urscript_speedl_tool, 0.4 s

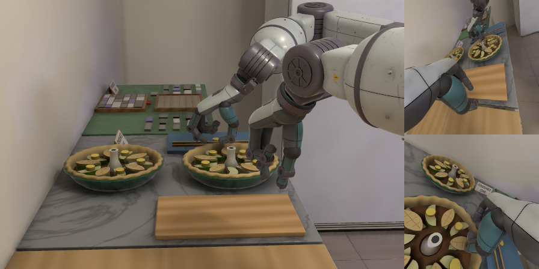R 30 457 1348, 1 100 1, -96 0 29, 15, tips 24 33 134, 26 83 135, 9 54 92. L 132 368 908, 0 100 0, 54 0 -84, 14, tips 21 -34 153, 23 -83 155, 8 -54 93. Camera 513, 0 30 95, 100 0 0

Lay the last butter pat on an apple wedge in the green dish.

speedl(in_tool([-0.249, 0.039, 0.012, 0.00, 0.01, -0.51]), a=5) # right
rq_move(223) # right
set_thumb([0.000, 0.000, 0.000]) # right
set_index([0.000, 0.000, 0.000]) # right
set_middle([0.000, 0.000, 0.000]) # right
speedl(in_tool([0.000, 0.000, 0.000, 0.00, 0.00, 0.00]), a=5) # left
rq_move(225) # left
set_thumb([0.000, 0.000, 0.000]) # left
set_index([0.000, 0.000, 0.000]) # left
set_middle([0.000, 0.000, 0.000]) # left
